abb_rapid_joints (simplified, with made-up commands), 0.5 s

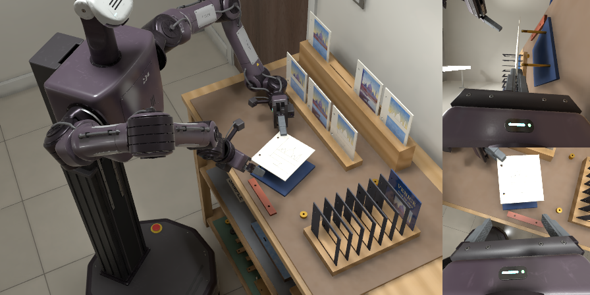R joints 123 6 -132 122 -18 -14 -56, 384 102 153, 25 51 -83, 94 -31 9, 110. L joints 43 75 -109 81 58 55 170, 424 310 91, 46 -89 -3, 1 4 -100, 2. Torso joints 764. Base. Camera 874 -925 1498, -32 59 -74, 90 42 -6
T_ROB_R: MoveAbsJ [123.0,5.8,-131.7,121.7,-17.9,-13.6,-55.7], v10, fine, tool0;
T_ROB_R: g_MoveTo 110.0;
T_ROB_L: MoveAbsJ [43.3,75.0,-109.1,81.4,57.6,55.2,169.9], v10, fine, tool0;
T_ROB_L: g_MoveTo 2.3;
Set_torso [763.8];
Set_base [0.0,0.0,0.0];

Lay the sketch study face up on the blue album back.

T_ROB_R: MoveAbsJ [122.9,5.7,-131.7,121.7,-17.9,-13.7,-55.7], v10, fine, tool0;
T_ROB_L: MoveAbsJ [39.4,74.5,-104.4,80.7,54.8,55.9,168.8], v40, fine, tool0;
T_ROB_L: g_MoveTo 0.0;
Set_base [0.1,0.0,0.0];
